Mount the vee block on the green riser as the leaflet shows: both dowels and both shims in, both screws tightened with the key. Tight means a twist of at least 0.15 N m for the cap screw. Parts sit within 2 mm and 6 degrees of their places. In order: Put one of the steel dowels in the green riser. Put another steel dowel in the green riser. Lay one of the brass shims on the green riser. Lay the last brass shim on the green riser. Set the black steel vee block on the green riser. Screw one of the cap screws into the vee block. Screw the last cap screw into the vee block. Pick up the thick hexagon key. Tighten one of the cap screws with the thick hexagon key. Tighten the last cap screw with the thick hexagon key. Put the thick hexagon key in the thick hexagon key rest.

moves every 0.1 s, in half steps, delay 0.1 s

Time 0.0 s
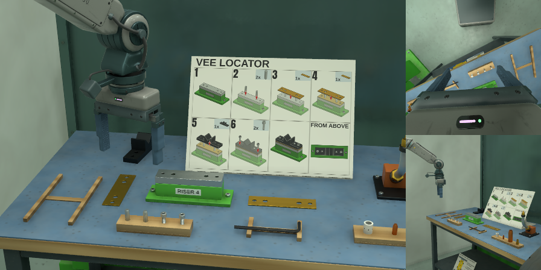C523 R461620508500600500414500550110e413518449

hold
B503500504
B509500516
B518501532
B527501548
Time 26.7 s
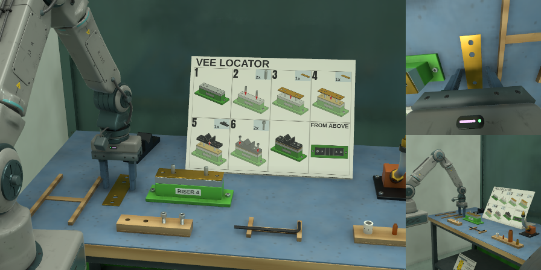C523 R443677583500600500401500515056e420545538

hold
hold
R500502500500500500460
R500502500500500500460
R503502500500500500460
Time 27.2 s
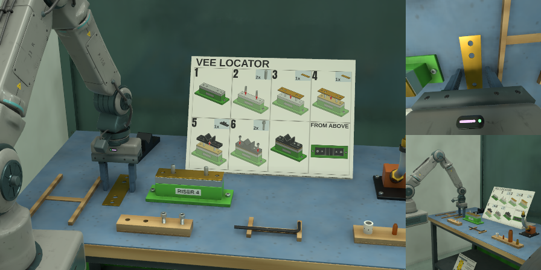C523 R443678583500600500401500515047e421546539

R503502500499500499490
R503502500499500499490
R500502500500500500490
hold
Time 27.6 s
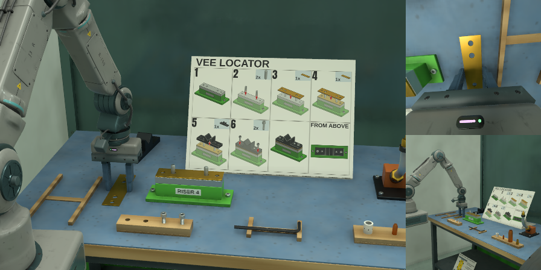C523 R443677582499600500401499515042e421546539

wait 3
R500488500
R503468500500498500500
R514434496500486500500
R528410493500472500500
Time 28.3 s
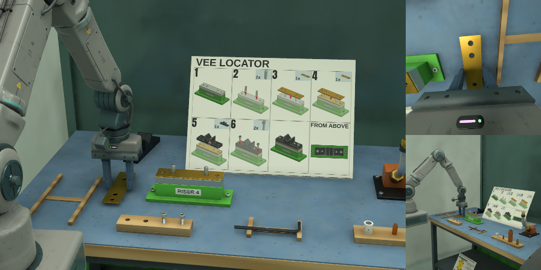C523 R443673582499600500401499513042e420542534

R545414489500456500500
R557434487500440500500
R564452485500434500500
R566464484500432500500e534490471
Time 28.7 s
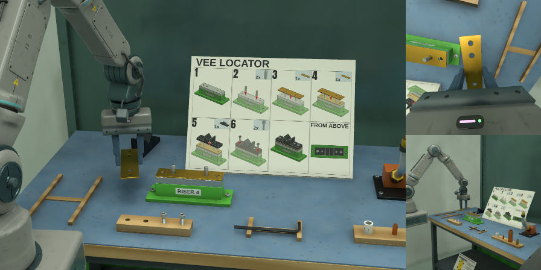C523 R454656580500600500403500475042e427535524

R564474482500432500500e536496478
R564480485500432500500
R566484484500432500500
R566488484500434500500
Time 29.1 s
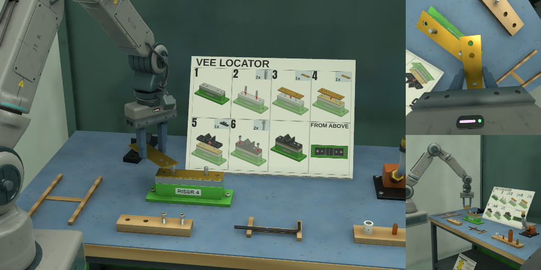C523 R468651577500600500428500430042e436535519

R563494484500434500500
R562500485500434500500
R555506487500444500500
R541512491501458499500
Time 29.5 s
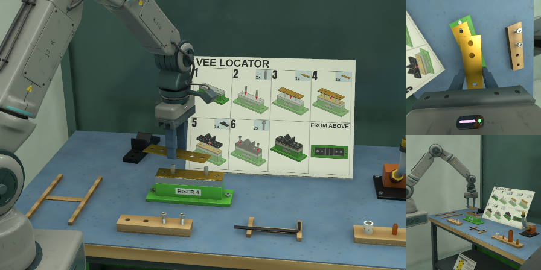C523 R482650573500600500470500405042e445537516

R521520495501476499500
R507522498
R499514499
hold
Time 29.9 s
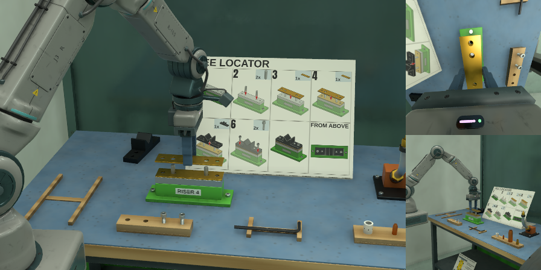C523 R486654572500600500485500401042e449539516

R500498500500500500500
hold
R500500500
R499500499
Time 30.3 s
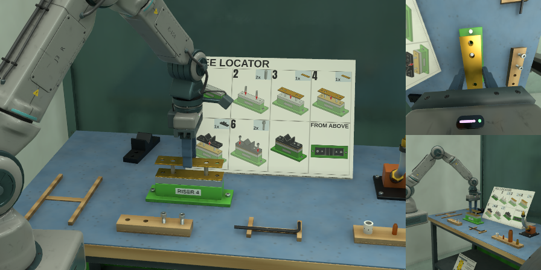C523 R486654573500600500485500401042e449539516

R499504499
R500506500
R500508500
R500510500
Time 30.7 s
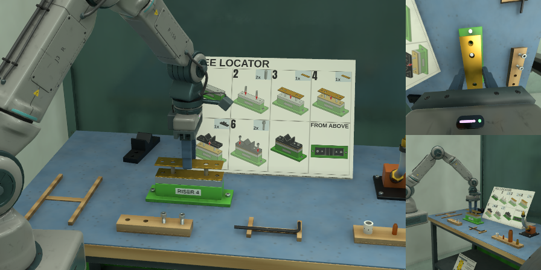C523 R486655572500600500485500401042e449540516

R499510499
R500510500
R500510500
R500510500
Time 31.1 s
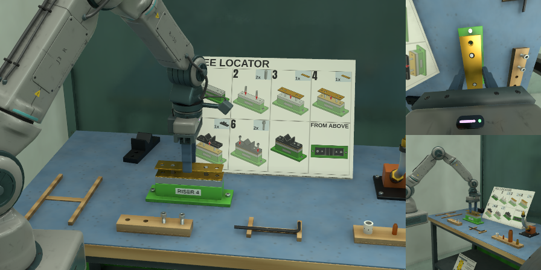C523 R486658572500600500485500401042e450541517

R500510500
R500508500
R500508500
R499508499
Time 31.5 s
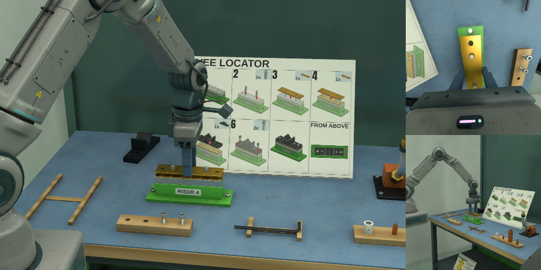C523 R486660573500600500485500401042e451542518

R499508499
R500506500
hold
hold
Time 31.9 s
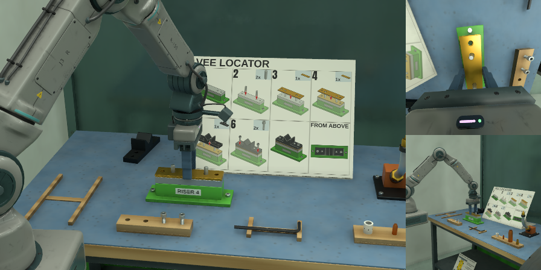C523 R486662572500600500485500401042e451543519

R500500500
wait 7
R500500500500500500514
hold
hold
hold
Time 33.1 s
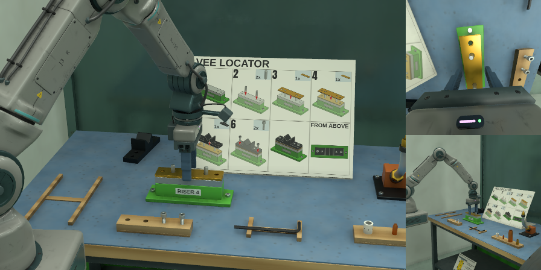C523 R486662572500600500485500401056e451543519

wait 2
R500482500
R499462504500502500500
R488448522500518500500
R478444545500536500507
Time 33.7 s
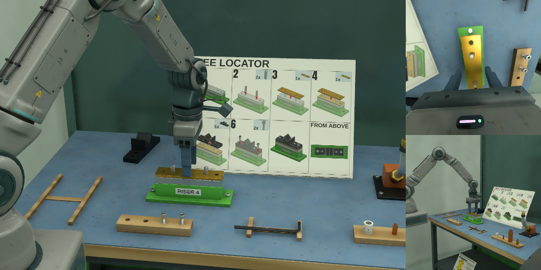C523 R486658573500600500484500401056e450541517

R464454573500556500500
R455468589500570500500
R450482598500576500500
R450488600500580500500
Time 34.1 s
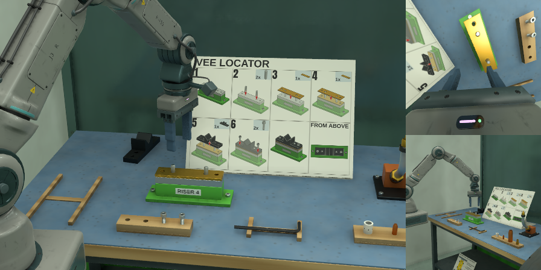C523 R477647589500600500441500419063e439542527

R449496602500580500500
R447504601500578500500
R449512599500576500500
R450518598501576499500
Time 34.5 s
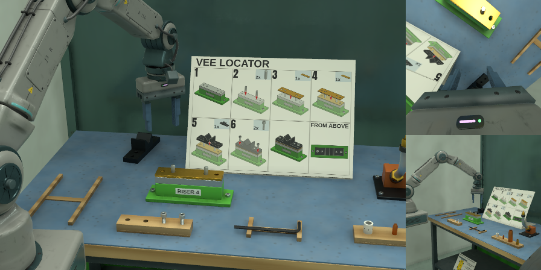C523 R466647611500600500406500466063e431553542

R451528596501572499500
R454538590501566499500
R462548576501552501500
R471552560501538501500
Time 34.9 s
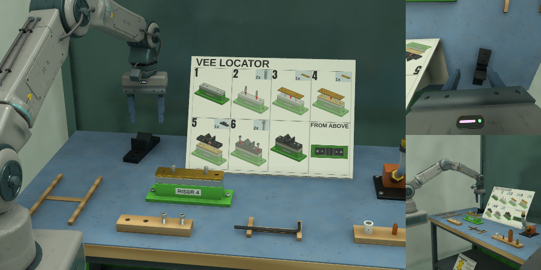C523 R456652629500600499401500513063e425566552

R482546538501522499500
R490536520501510499500
R496518507
hold
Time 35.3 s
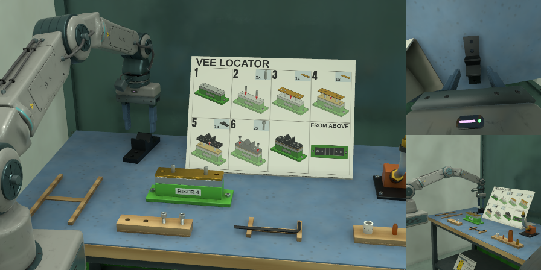C523 R451663639500600499405500532063e424580559

hold
R500500500
hold
R503514500
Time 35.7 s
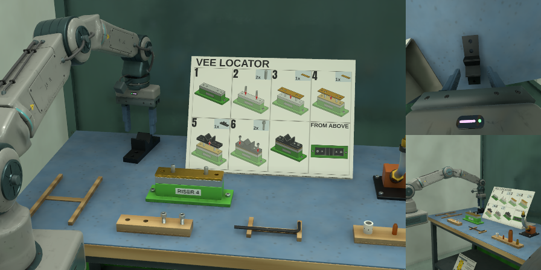C523 R451663639500600500405500532063e424580559

R503538497
R503552497
R501546499
R500532500
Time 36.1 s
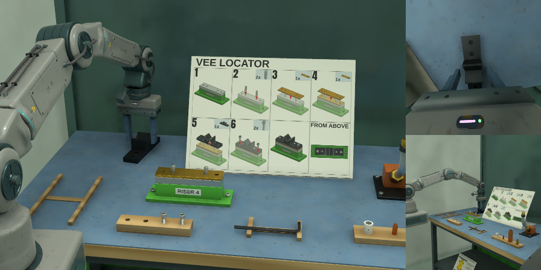C523 R452672638500600500405500532063e424584560

R500526500
R500518500
hold
hold
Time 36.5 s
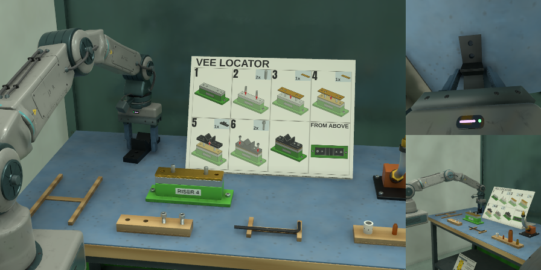C523 R452676638500600500405500532063e425586561

R500500500500502500460
R500500500500502500460
R500500500500500500460
R499500499500500500490
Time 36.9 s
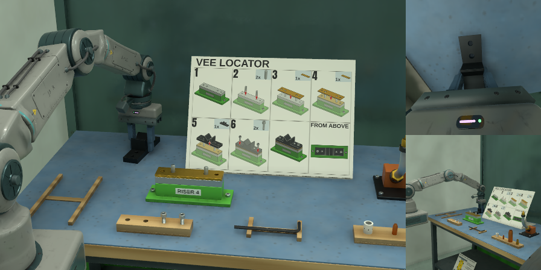C523 R452676638500600500405500533042e425586561

R500500500500500500490
R500500500500500500490
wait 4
R500484500
R501466496500498500500
R508432485500488500500
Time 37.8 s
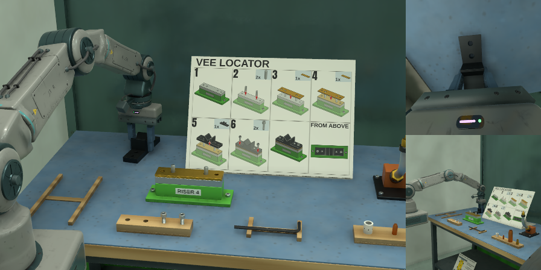C523 R452674638500600500405500532042e425584560

R517406469501476499500
R530400446500460500500
R537418426500446500500
R545438414500438500500
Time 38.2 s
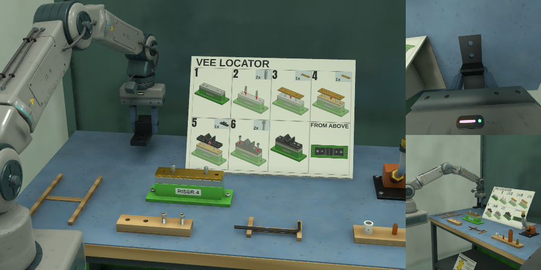C523 R456659630500600500400500509042e426571555

R546454410499434501500
R546464410499432501500
R548470408500432500500
R546476407500432500500
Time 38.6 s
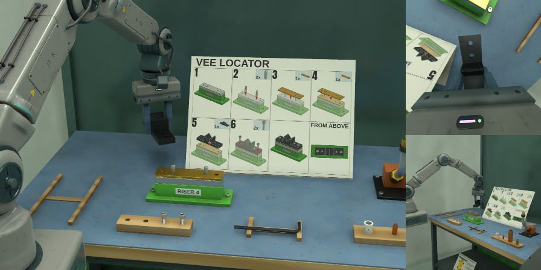C523 R468650608500600500412500453042e435550538

R545480408499432501500
R546486410499432501500
R546488410500434500500
R543492410500434500500
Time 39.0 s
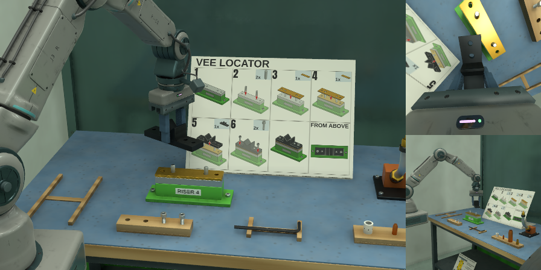C523 R479648588500600500446500416042e442541524

R541496416500438500500
R533502433500450500500e519486464
R524506452500464500500
R511512475499480499500
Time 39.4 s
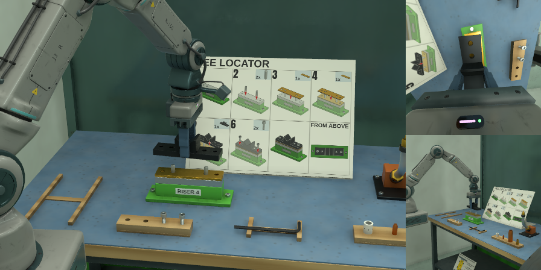C523 R486650574500600500480500402042e447538516

R502516491
R499508499500500500500
R499498499
hold
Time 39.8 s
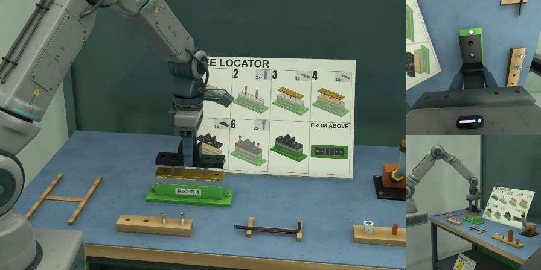C523 R487653572500600500485500401042e448539516

hold
hold
R497494500
R494496500
